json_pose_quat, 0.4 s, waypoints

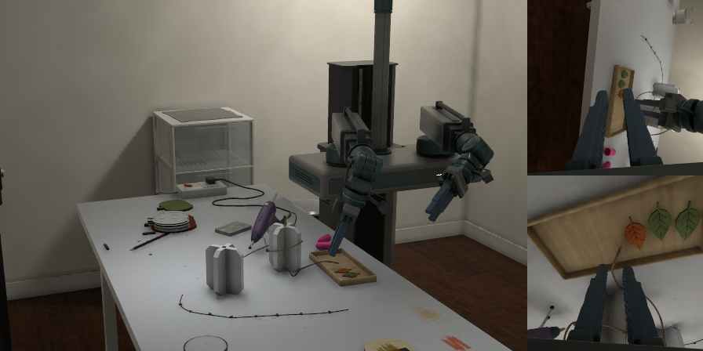R 489 -430 795, -14 -31 -94, 91 -41 0, 17. L 550 -175 882, 28 -77 -57, 20 -54 82, 18. Camera 2071 -1219 1446, -91 34 -25, 35 93 -1
{"right": {"position": [0.489, -0.430, 0.795], "rotation": [0.094, 0.826, 0.536, -0.145], "gripper": 0.017}, "left": {"position": [0.550, -0.175, 0.882], "rotation": [0.456, 0.873, 0.157, 0.079], "gripper": 0.018}}

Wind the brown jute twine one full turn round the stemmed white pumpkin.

{"right": {"position": [0.490, -0.431, 0.762], "rotation": [0.094, 0.826, 0.536, -0.144]}, "left": {"position": [0.551, -0.175, 0.850]}}
